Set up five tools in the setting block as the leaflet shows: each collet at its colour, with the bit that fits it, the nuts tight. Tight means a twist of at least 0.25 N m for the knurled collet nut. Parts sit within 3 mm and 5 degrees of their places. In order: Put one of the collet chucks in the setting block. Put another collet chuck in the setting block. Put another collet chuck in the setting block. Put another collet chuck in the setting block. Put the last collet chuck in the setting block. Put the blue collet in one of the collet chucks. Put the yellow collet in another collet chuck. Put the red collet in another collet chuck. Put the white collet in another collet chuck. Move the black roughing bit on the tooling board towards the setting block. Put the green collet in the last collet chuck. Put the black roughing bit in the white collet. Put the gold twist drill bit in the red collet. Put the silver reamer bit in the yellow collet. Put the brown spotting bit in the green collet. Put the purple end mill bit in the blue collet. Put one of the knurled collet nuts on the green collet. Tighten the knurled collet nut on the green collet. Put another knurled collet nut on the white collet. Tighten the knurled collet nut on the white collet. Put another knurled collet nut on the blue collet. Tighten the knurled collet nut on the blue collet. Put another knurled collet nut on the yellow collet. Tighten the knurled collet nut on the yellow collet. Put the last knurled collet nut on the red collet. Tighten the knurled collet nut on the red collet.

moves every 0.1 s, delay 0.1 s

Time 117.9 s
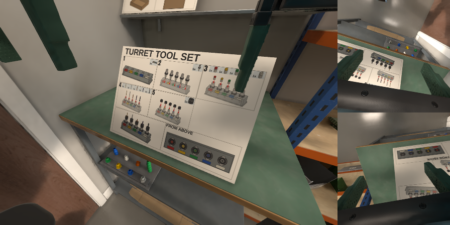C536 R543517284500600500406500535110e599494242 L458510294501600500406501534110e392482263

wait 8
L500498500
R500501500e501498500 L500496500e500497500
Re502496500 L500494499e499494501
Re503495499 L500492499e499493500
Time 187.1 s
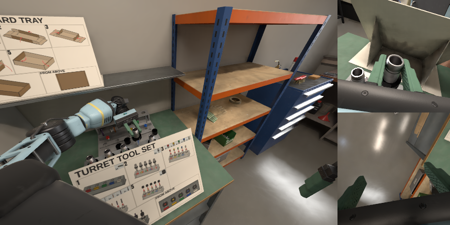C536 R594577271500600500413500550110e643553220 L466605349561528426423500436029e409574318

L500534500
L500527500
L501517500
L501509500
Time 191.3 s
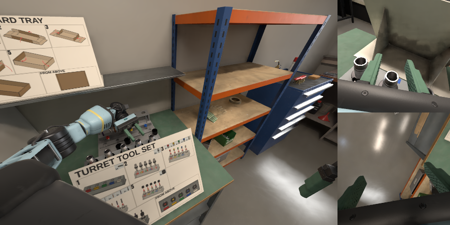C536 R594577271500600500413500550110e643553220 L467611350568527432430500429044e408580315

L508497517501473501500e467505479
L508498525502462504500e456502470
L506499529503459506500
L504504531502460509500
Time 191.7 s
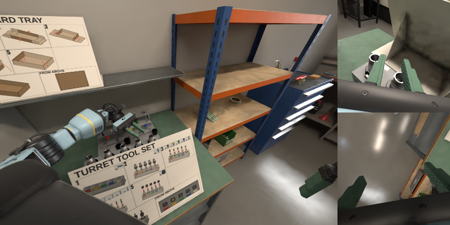C536 R594577271500600500413500550110e643553220 L470610358588532466464500407031e393582304

L502508532501460511500
L501510530500463512500
L498510525498468511500
L497510522498472510500
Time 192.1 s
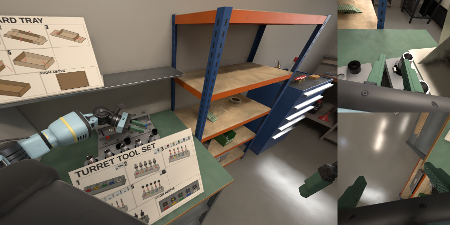C536 R594577271499600500413500550110e643553220 L470613370588546511513499401031e384577297

L497510519497475508500
L497508516497478507500
L497507515496480506500
L497507514496481506500
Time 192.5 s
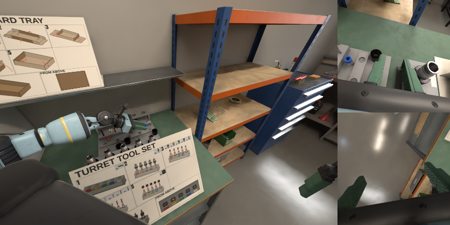C536 R594577271500600500413500550110e643553220 L469618379570558542552500414031e382570299

L497508514495480506500
L496508516494478506500e511502511
L496508517494477506500
L495508518493475506500
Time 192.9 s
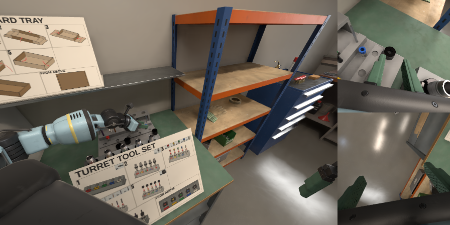C536 R594577271500600500413500550110e643553220 L468621384553566553572499431031e385571302

L494512521490469506500
L493514524487463506500
L494515524486461505500
L495516522485462503500
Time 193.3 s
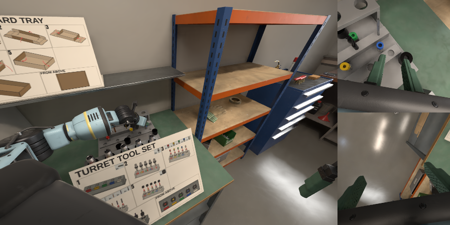C536 R594577271500600500413500550110e643553220 L466625393520578559595499469031e397576310

L496516521485463500500
L497516520486464498500
L498518517489471498500
L498518513492479498500
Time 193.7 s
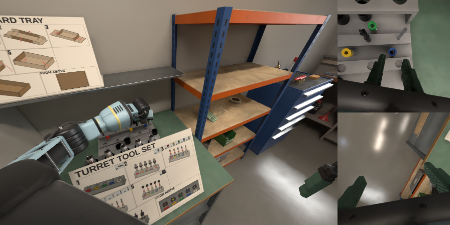C536 R594577271500600500413500550110e643553220 L464632403490590543597499525031e420579320

L498512507495489498500
hold
L500500499500500500500
L500500499
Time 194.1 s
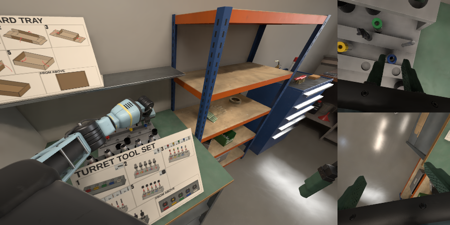C536 R594577271500600500413500550110e643553220 L463637407484593534590500543031e431579323

L500501500
Le498492503
Le496486505
Le496485505
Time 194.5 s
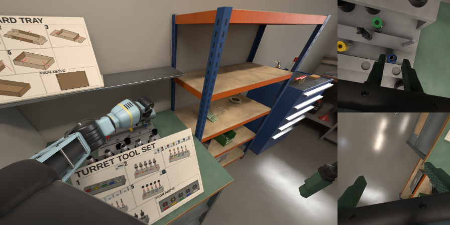C536 R594577271499600500413500550110e643553220 L463637406484593534590500543031e431578323

Le498487504
L501500500e498486504
Le499486504
L500501499e500487503
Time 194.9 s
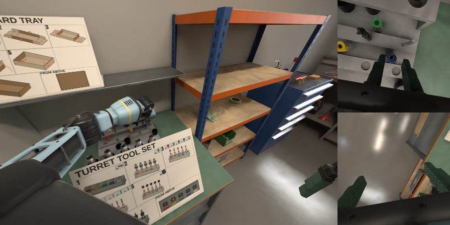C536 R594577271500600500413500550110e643553220 L463637407484593534590500543031e429571325

Le500486503
Le501486503
Le502487503
Le503486503
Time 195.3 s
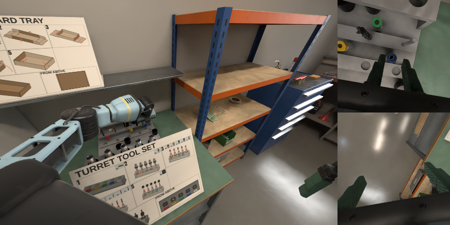C536 R594577271500600500413500550110e643553220 L463637406484593534590500543031e429566327

hold
Le501495502
hold
L500500500
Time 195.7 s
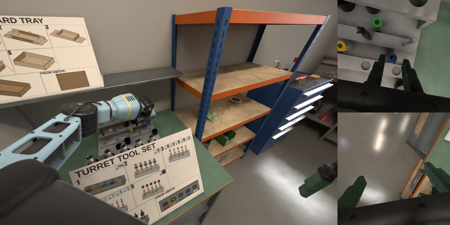C536 R594577271499600500413500550110e643553220 L463637407484593534590500543031e430561327

hold
hold
L497501502500499500500
L495501505
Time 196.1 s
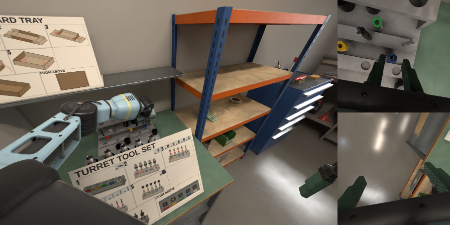C536 R594577271500600500413500550110e643553220 L463637406484593534590500543031e430561327

L496504504
L499507501
L500510500
L500511500
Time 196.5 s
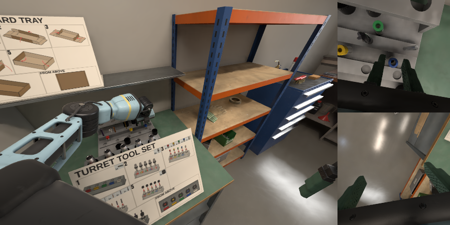C536 R594577271500600500413500550110e643553220 L461639408484593534590500544031e432563327

L500509500
L500504500500500500469
hold
L500501500
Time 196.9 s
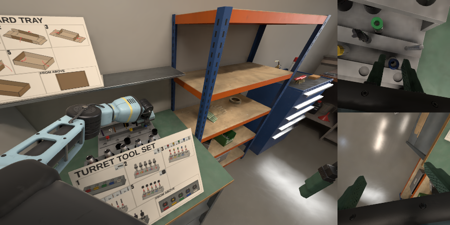C536 R594577271500600500413500550110e643553220 L462642408484593534590500543025e432564327

hold
L500499500
L500490500
L500480500
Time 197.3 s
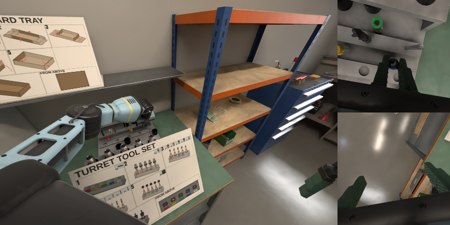C536 R594577271499600500413500550110e643553220 L462642408484593534590500543018e433564327

L500476499
L500479495500501501500
L500481486502504501500
L501482475502508501500
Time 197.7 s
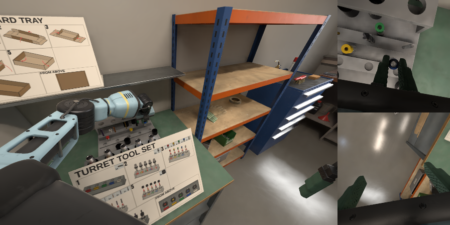C536 R594577271499600500413500550110e643553220 L462632406484592535591500542018e428559327

L501478465502512501500
L501474457501515500500
L500472453500517500500e457481483
L500472451499517500500e461482481
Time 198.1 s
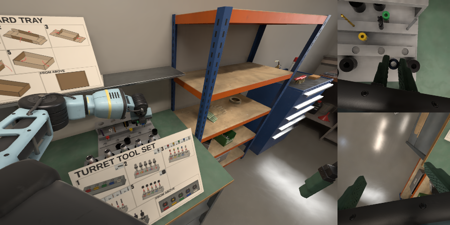C536 R594577271499600500413500550110e643553220 L462622390491591540597499524018e411552323

L500472451499517500500e465486480
L501472451499518500500e467489479
L500475450498518501500e470492479
L500478451498517501500e474494480
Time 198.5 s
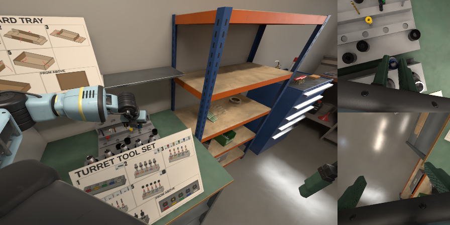C536 R594577271499600500413500550110e643553220 L463610369501591541600500498018e395546314

L501483457498515500500e479495482
L501490464498512500500
L501499474498508500500
L500507483498506501500
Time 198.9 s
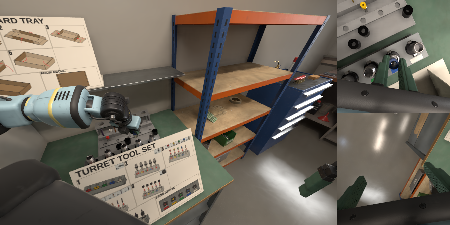C536 R594577271499600500413500550110e643553220 L463604351509592537597500477018e385544306

L500507491
hold
hold
hold
L502501505500500499500
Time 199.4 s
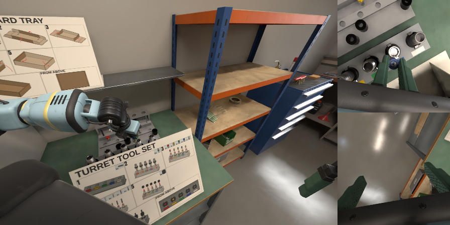C536 R594577271499600500413500550110e643553220 L463606348509593536597500474018e384545305

L504502510499500499500
L504503512
L504503511500500499500
L502505507500500499500
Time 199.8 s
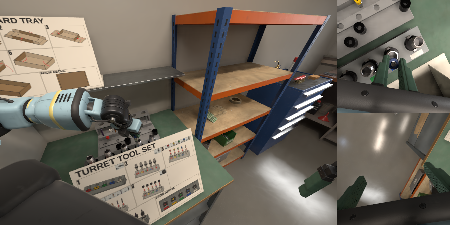C536 R594577271500600500413500550110e643553220 L464607351510593535597499474018e386545307

L501508502
L500509500
L500509500
L500510500
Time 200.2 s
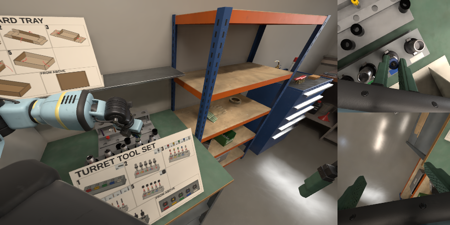C536 R594577271500600500413500550110e643553220 L465610353511593535597498474018e387546308

L500511500
L500511500
L501510500
L501506500
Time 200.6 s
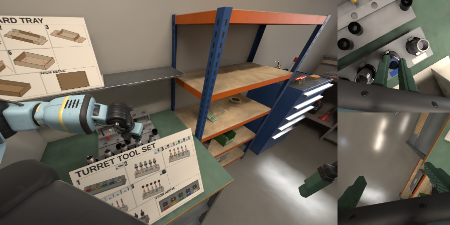C536 R594577271500600500413500550110e643553220 L464614353511593535597498474018e387548308

hold
hold
L500501500
L500500500500500500513
hold
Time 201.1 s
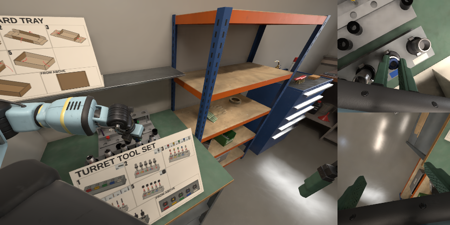C536 R594577271500600500413500550110e643553220 L465616353511593536597499474018e387548308

hold
hold
L500498500
L499490498
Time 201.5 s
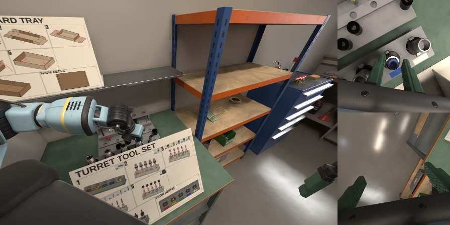C536 R594577271500600500413500550110e643553220 L465616353511593536597499474031e387548308

L498482498e497491497
L497481503500497500500
L494486511500494500500
L489496522501490500500
